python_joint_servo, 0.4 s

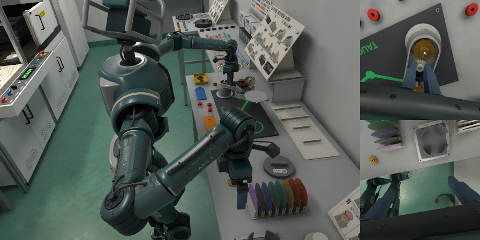R joints 99 99 -75 121 101 -111 24, 284 -445 263, 1 0 -100, -1 -100 0, 110. L joints 79 60 -85 82 -95 84 -15, 503 396 88, 1 0 -100, 59 81 0, 16. Torso joints 441. Base. Camera 137 -890 837, 4 80 -60, 99 -11 -9
right.servo_j([1.726, 1.727, -1.306, 2.104, 1.770, -1.936, 0.418])
right.gripper.move(0.110)
left.servo_j([1.373, 1.056, -1.483, 1.433, -1.654, 1.467, -0.255])
left.gripper.move(0.016)
torso.move(0.441)
base.move(0.000, 0.000, 0.000)

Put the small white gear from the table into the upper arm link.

right.servo_j([1.726, 1.728, -1.305, 2.104, 1.771, -1.937, 0.417])
left.servo_j([1.370, 1.054, -1.483, 1.428, -1.648, 1.468, -0.259])
left.gripper.move(0.031)
